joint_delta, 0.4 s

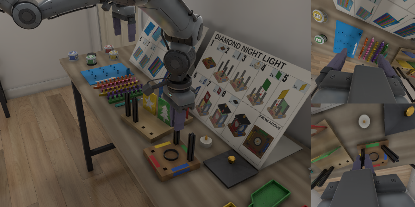R joints 83 62 -118 91 -56 -4 131, 435 -438 97, 0 0 -100, -23 -97 0, 13. L joints 36 -11 -16 71 2 -108 18, 591 58 203, 0 0 -100, 0 -100 0, 94. Torso joints 615. Base. Camera -37 -915 592, 53 65 -54, 77 -63 0

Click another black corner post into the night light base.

R499501500499502500499515 B500500500
